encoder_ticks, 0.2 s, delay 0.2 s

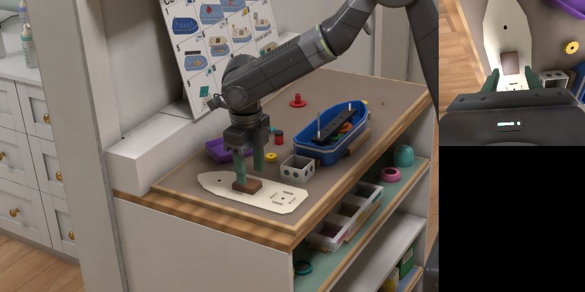R joints -16 35 84 0 61 27, 554 78 63, -1 0 -100, -17 -98 0, 54. Torso joints 366. Base. Camera -49 1303 857, 43 -77 -47, -89 -44 -8
1861,2447,3006,2047,2742,2350,54,366,0,0,2048

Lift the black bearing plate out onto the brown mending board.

1929,2357,3001,2048,2836,2512,42,366,0,0,2048
